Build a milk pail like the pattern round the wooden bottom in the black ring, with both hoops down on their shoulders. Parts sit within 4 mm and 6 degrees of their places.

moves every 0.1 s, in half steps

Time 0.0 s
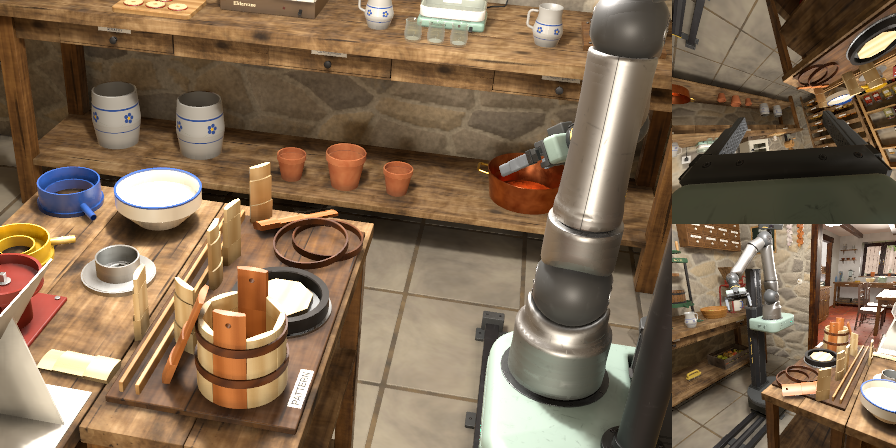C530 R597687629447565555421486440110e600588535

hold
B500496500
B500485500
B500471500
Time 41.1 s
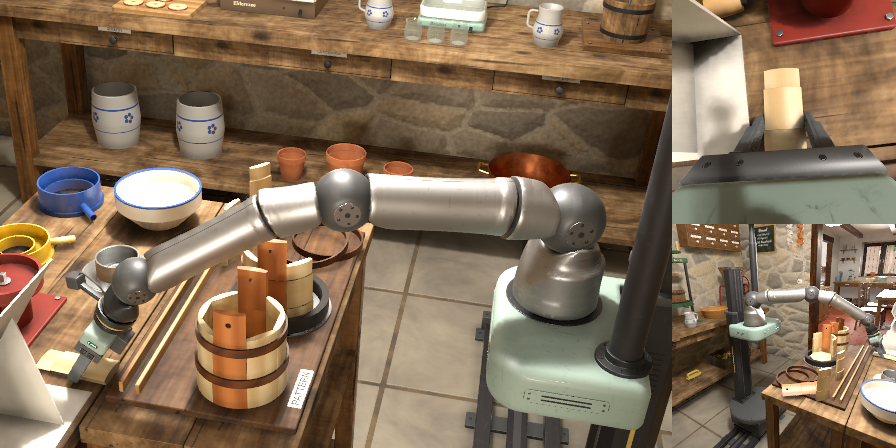C530 R401759561452587512524500597057e512672563

R500504502500500500490
R500504500500500500490
R500504500500500500490
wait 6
R502490502
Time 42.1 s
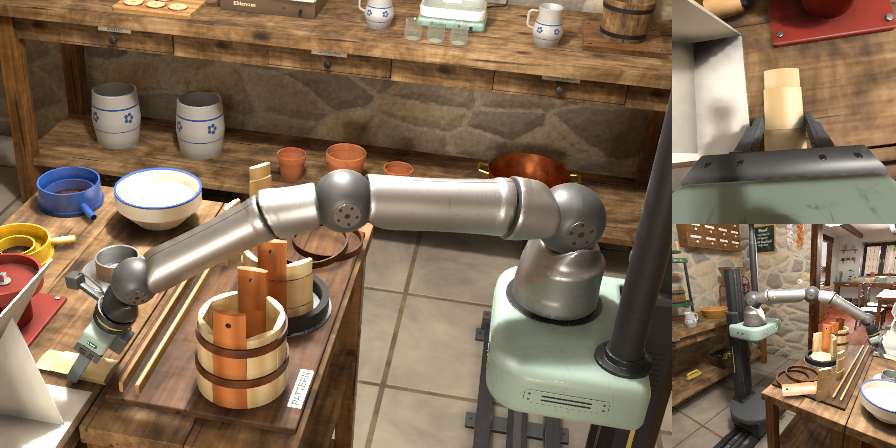C530 R401759561452587512524500597057e512673563

R502478502500498500500
R502472502500494500500
R504476504500490500500
R507476511500480500500
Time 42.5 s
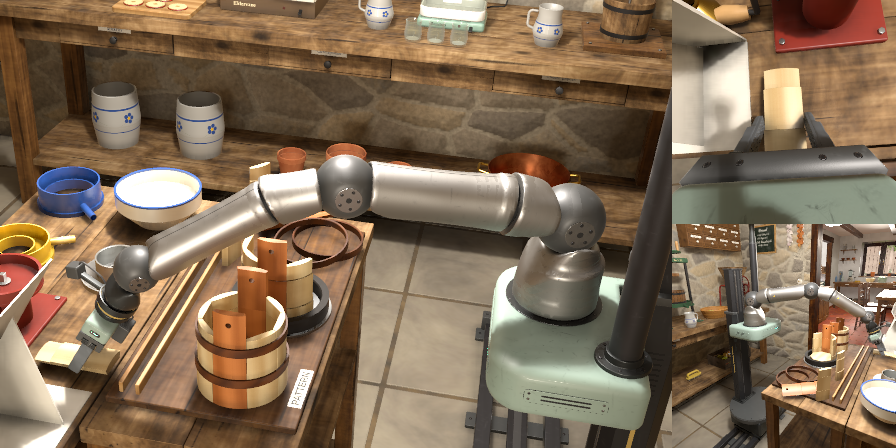C530 R401754562451587509518500598057e512667565

R511472517500472500500
R516472526500468500500
R522474528500466500500
R523476530500464500500
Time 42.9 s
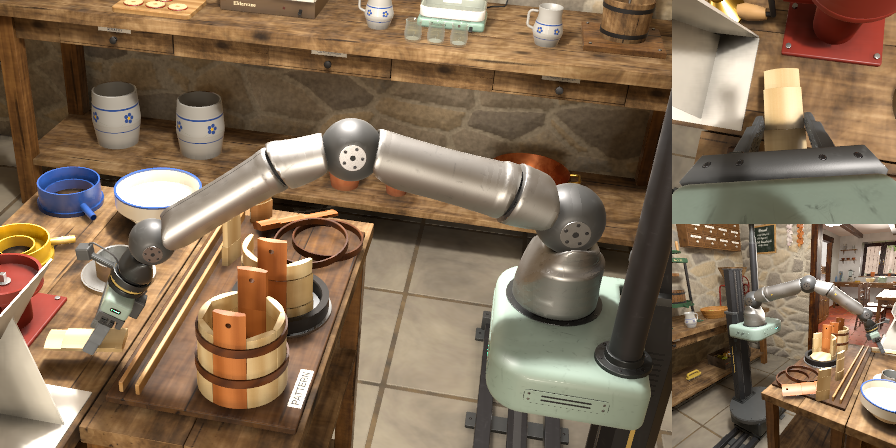C530 R405748567450587496493500600057e514656577

R523480532498464500500
R523484534498464500500
R525484536500464500500
R525486534500464500500
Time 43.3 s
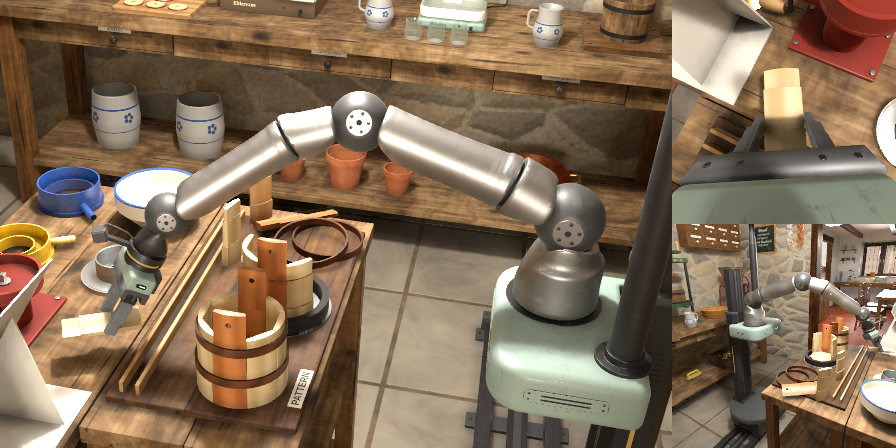C530 R411744575453587483465500594057e518652594

R525488534500464500500
R527490537500464500500
R527488537500464500500
R527490537500464500500
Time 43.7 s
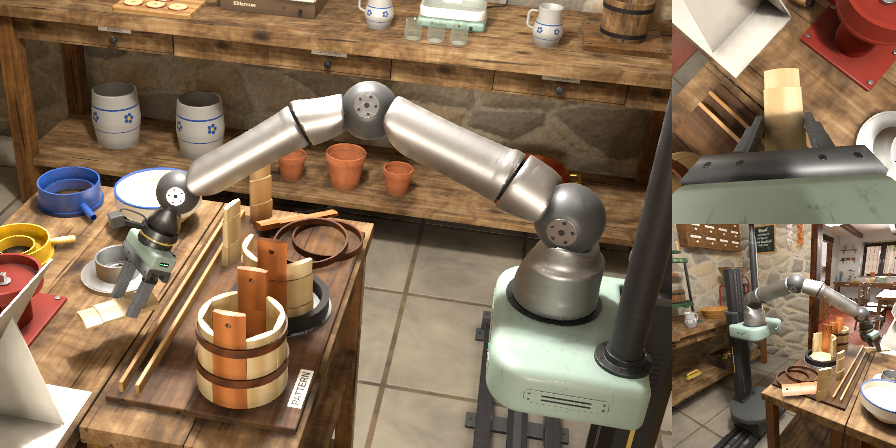C530 R417741583459586471441500581057e522653610

R527492539500464500500
R529494539498464500500
R529494539498464500500
R529496539500464500500
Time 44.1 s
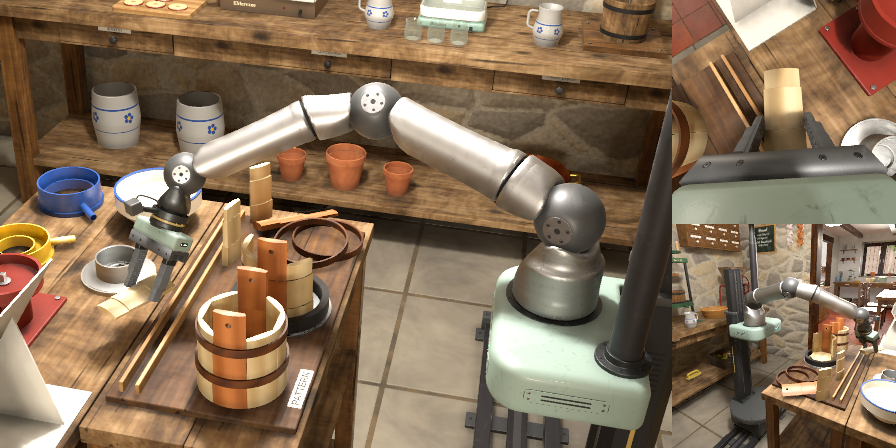C530 R423740592469586460421500561057e526658621

R529496537500464500500
R529498539500464500500
R528498541500464500500
R529500539500466500500
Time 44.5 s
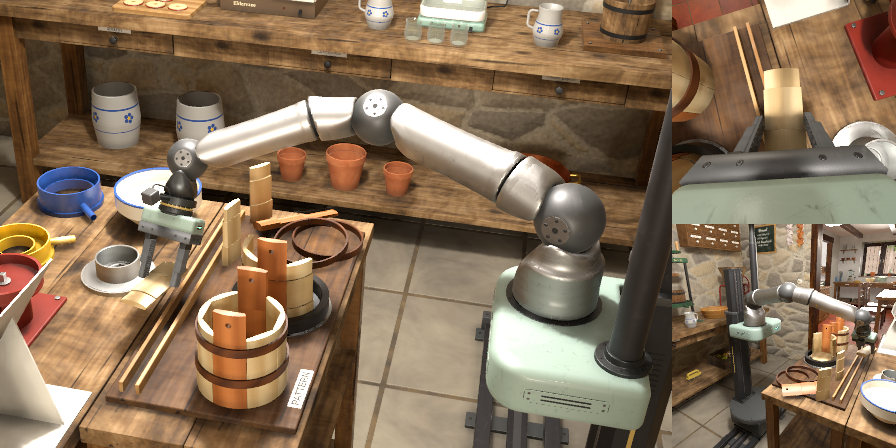C530 R429739600481586453407500537057e527663626

R527502539502468500500
R527504539500474500500
R528508543500480498500
R532514551
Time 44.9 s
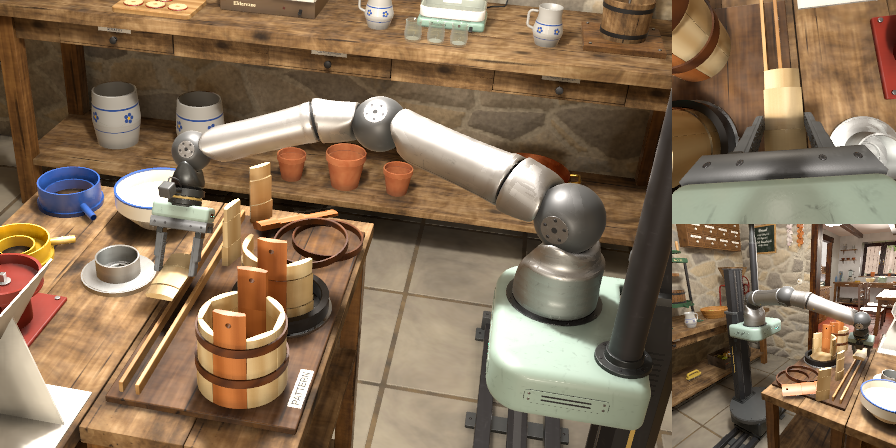C530 R436741610490587451402500519057e528668629

R533522553e523510536
R526526543500500500500
R514526523
R505516511
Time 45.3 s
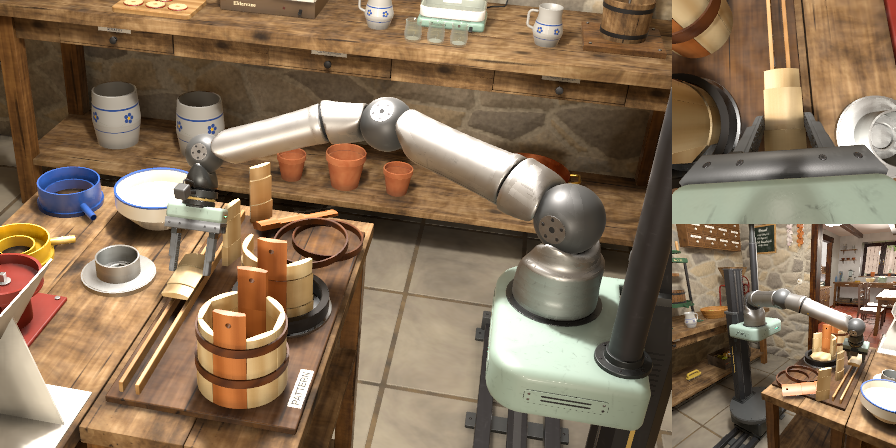C530 R440746618491587451402500519057e532670635

hold
R500500500
hold
hold
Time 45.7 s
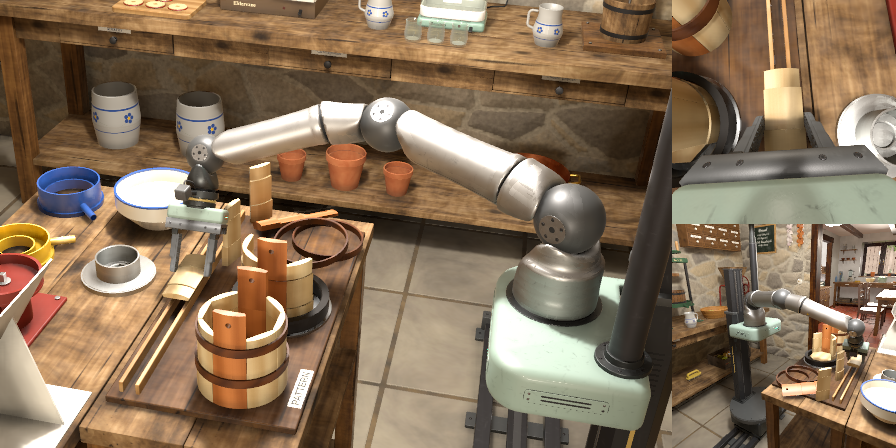C530 R440746618491587451402500519057e532671635

R502506504500498500500
R501514506502496500500
R500516504
R500514502
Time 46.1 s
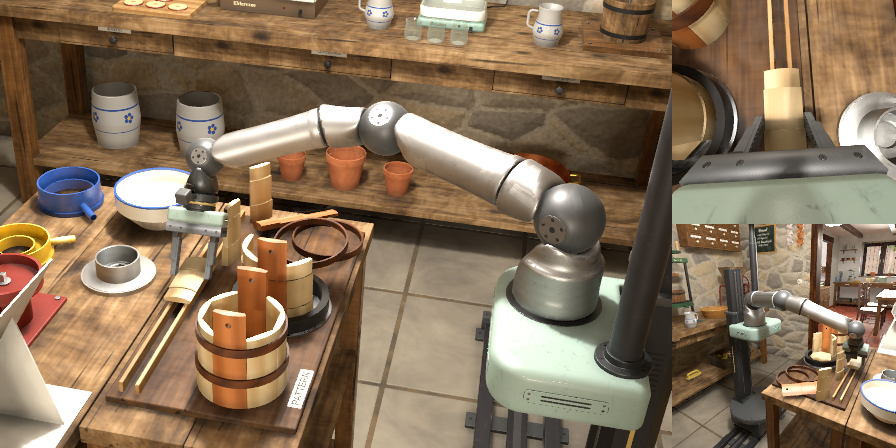C530 R441749619491587452402500517057e532672634

hold
hold
hold
R500500500500500500513
hold
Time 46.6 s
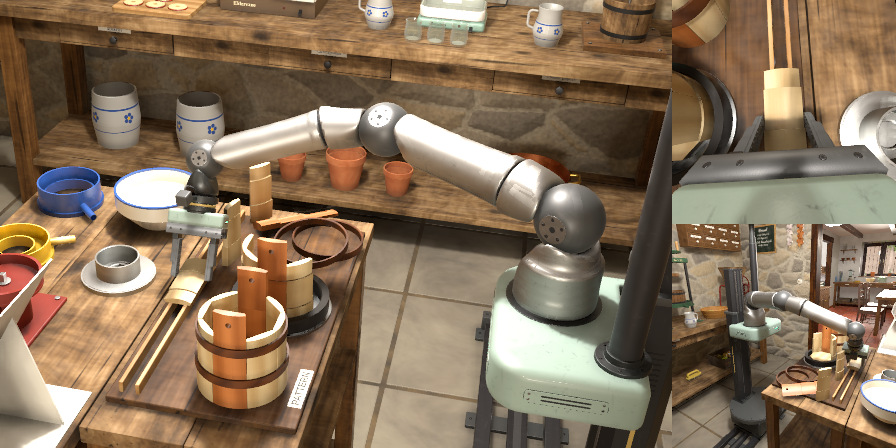C530 R441750619491587452402500518066e531673634

hold
hold
R502492504
R503476514
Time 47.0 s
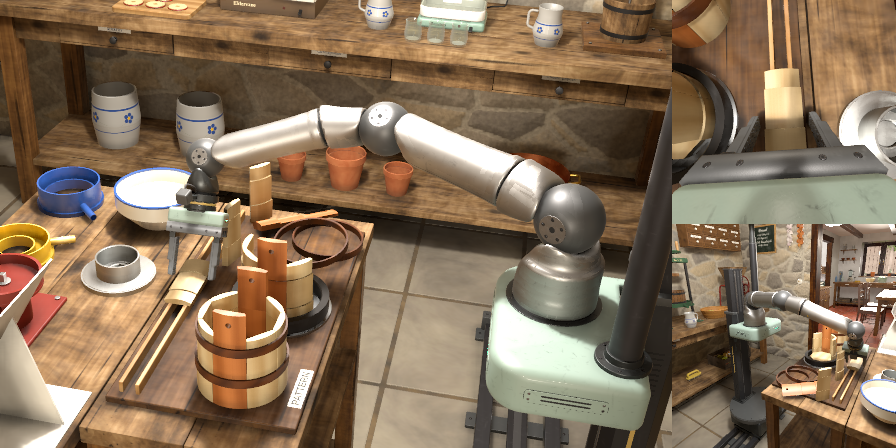C530 R441748620491587452402500517070e532673634

R504464520
R502460522
R501466516506498503500
R499478506512498505500
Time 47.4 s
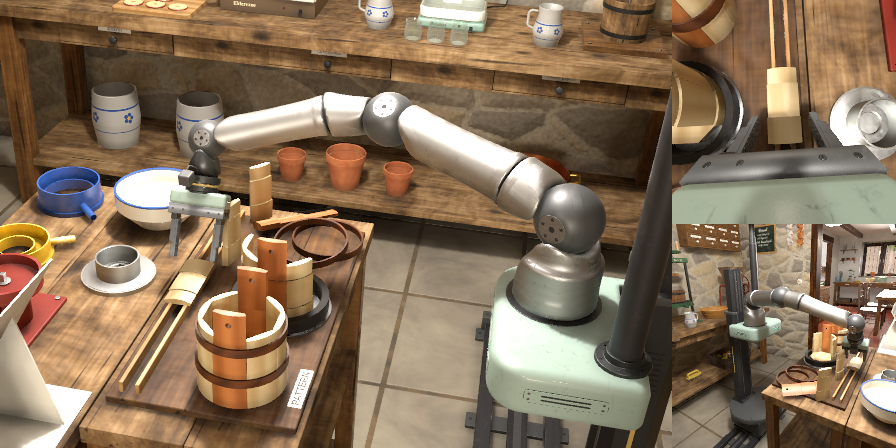C530 R441741624491588454401498517070e533668635

R496486496519500510500
R493488487527500512500
R492490479533502513500
R490496473535502511500
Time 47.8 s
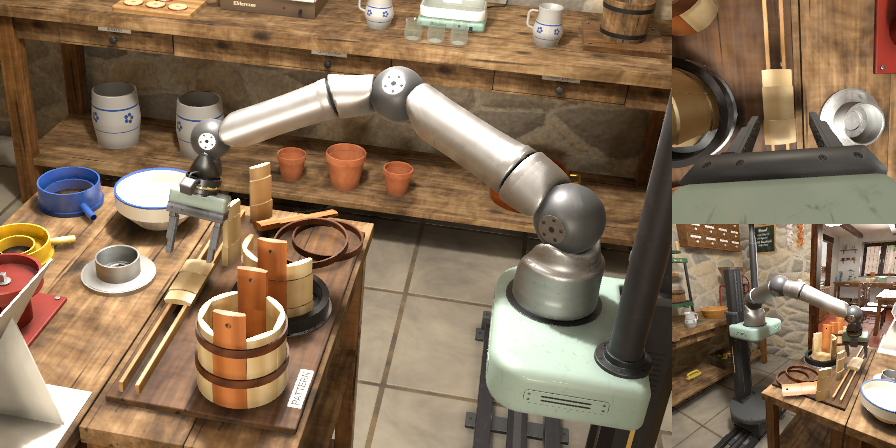C530 R440738620482595474402486516070e536655634

R491500471535504509503
R491502469535506507500
R491502469536506503500
R491502469538508499500e471464421
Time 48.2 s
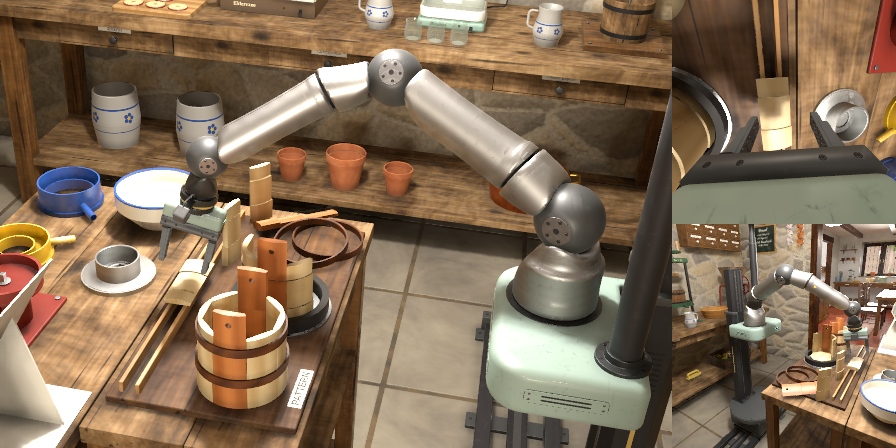C530 R438739613477597502404477515073e533642621

R493504469536510497500
R495504469537508495500
R495504469537508491503
R495502469535510489500
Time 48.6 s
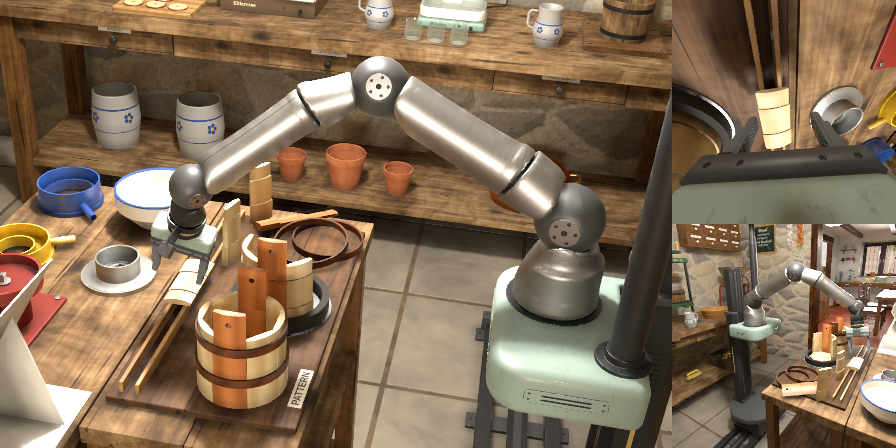C530 R436740606483594530404478515076e525639602

R497504470533510487500
R499504472534508483500
R499506472532508481500
R498508474530508479500
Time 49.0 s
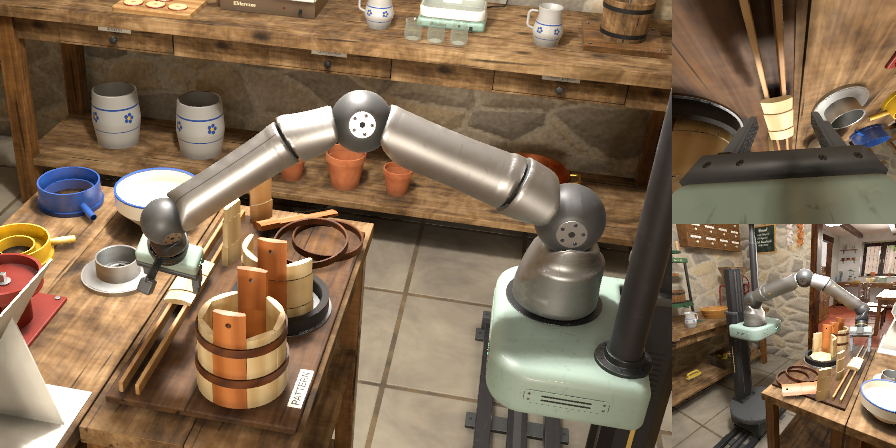C530 R436741600497585553402486517076e518648585

R500512478530506479500
R501514486528504478500
R503514494522504480500
R504512502515502485500
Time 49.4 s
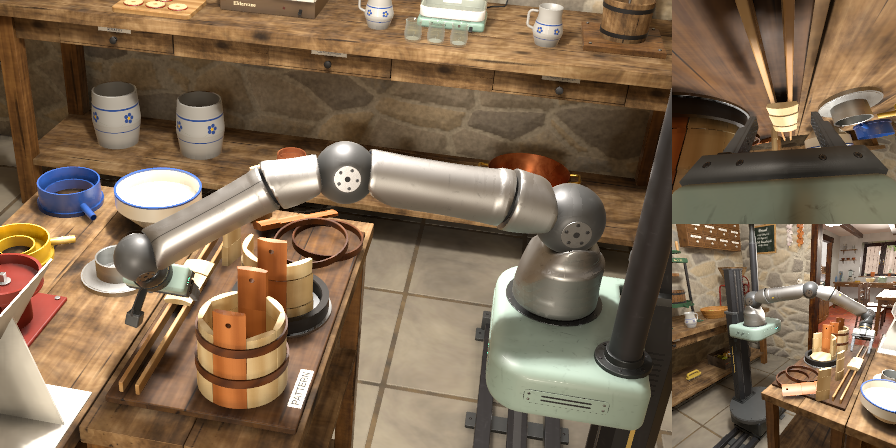C530 R436744598512573567402498519076e512665573

R504508502509500493500
R502502502
hold
hold
hold
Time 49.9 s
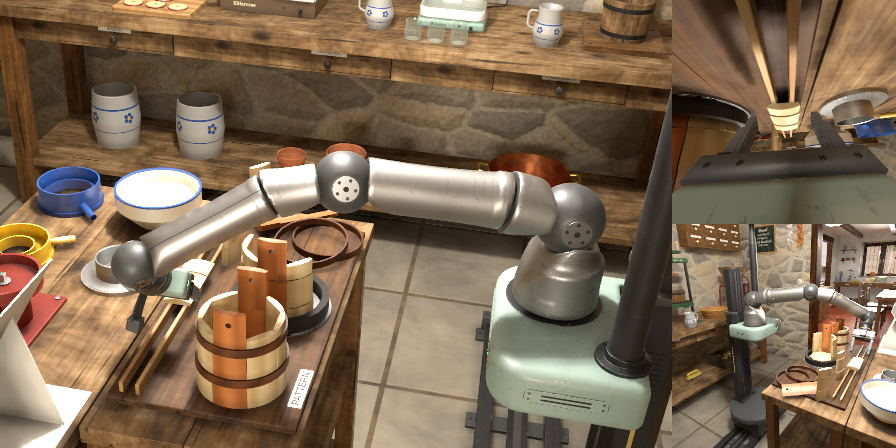C530 R437744598513571569402500519076e512668572

R501510510
R504520518
R506528525
R506528527
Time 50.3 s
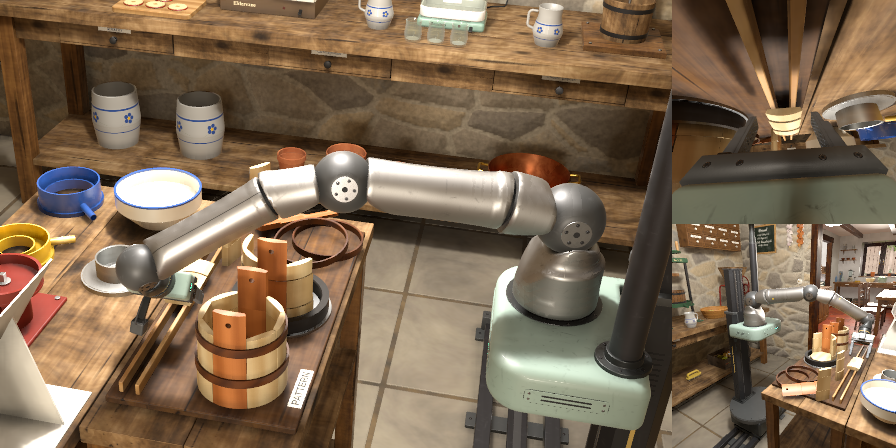C530 R437749602513571569402500519076e511669574

R504526526
R504520520
R503512510
hold
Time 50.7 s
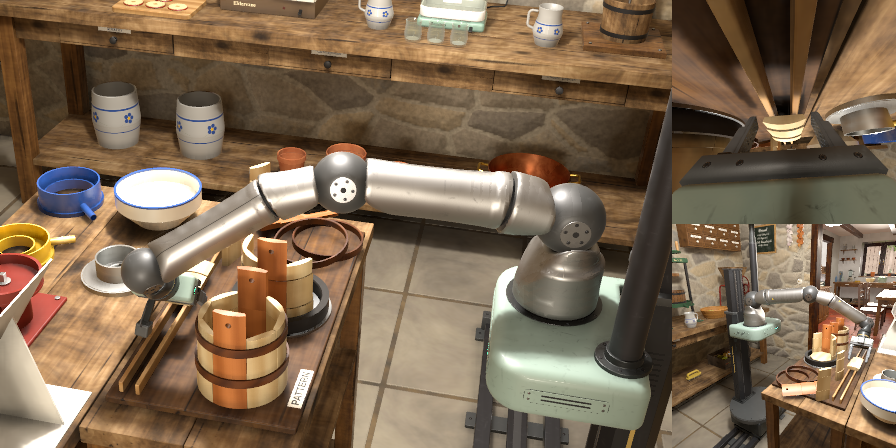C530 R438752606513571569402500519076e511671576

hold
R500500500500500500460
R500500500500500500460
R500500500500500500460
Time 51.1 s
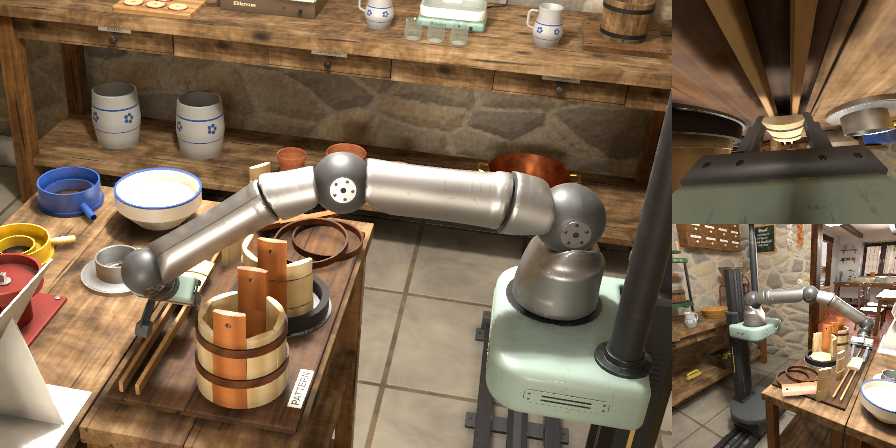C530 R438752606513571569402500519053e511671576

R500500502500500500490
R500500502500500500490
R500500500500500500490
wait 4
R500486500
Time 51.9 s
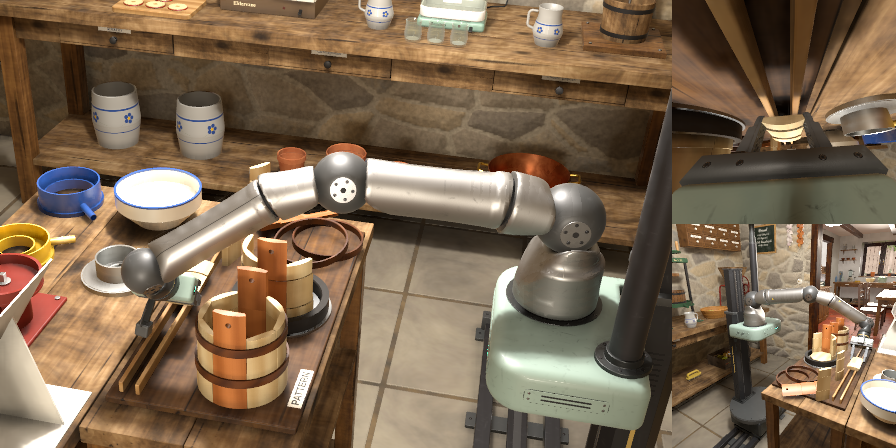C530 R438752606513571569402500519053e511671576

R500472500
R500468500498502504500
R502470500493504509500
R508460501487506515500
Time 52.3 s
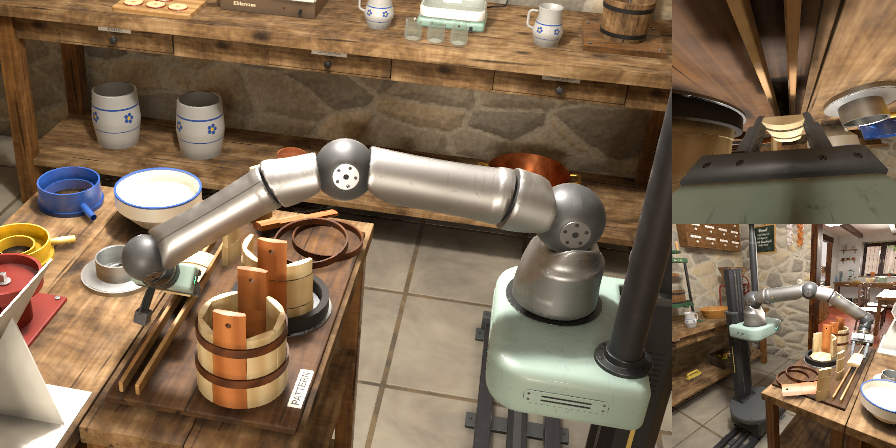C530 R438746606511573567402497520053e513664577

R512448499480508520500e528408541
R516440501478508524500e540398548
R520438502476508524500
R522434502474508524500
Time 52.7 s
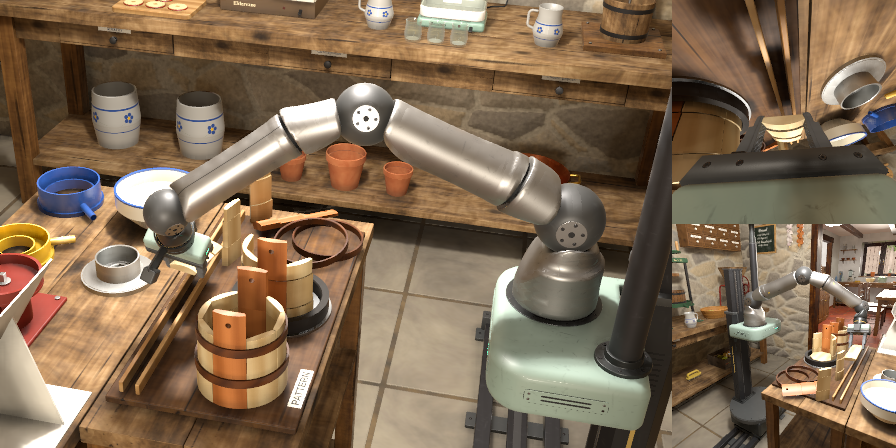C530 R442733606501584554405484527053e521642587

R524434504474508524500
R528434505474508524500
R530434503472508524500
R534432505472508522500
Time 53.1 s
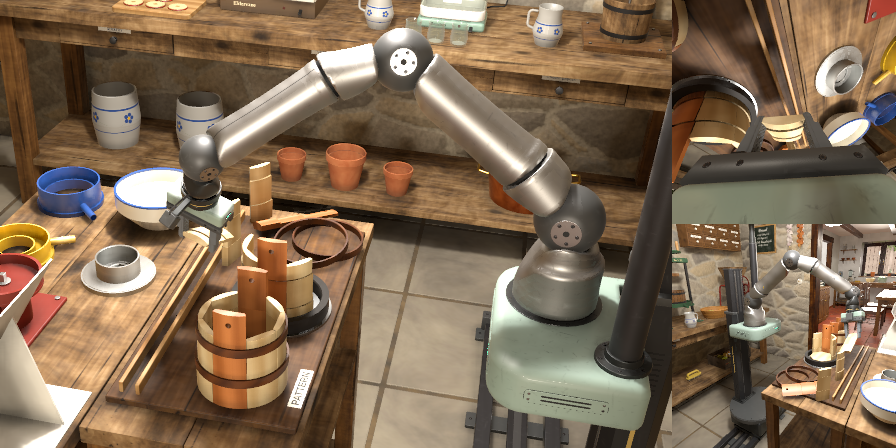C530 R448719607487593535411473537053e535622596

R537434507472508522500
R541436508470506521500
R547436510470506519500
R553440511470508517500
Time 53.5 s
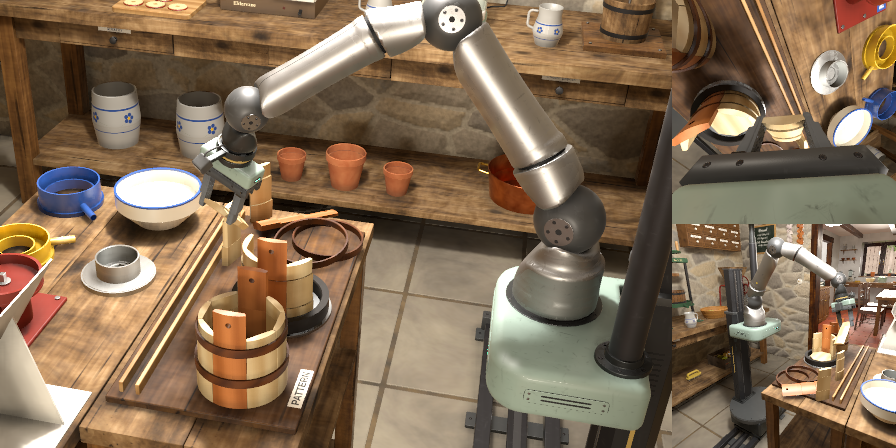C530 R457704609473595515419468549053e554608603

R559444511470508517500
R565452516468508517500
R571462518466508517500e599472533
R577478519467508515500e595480533
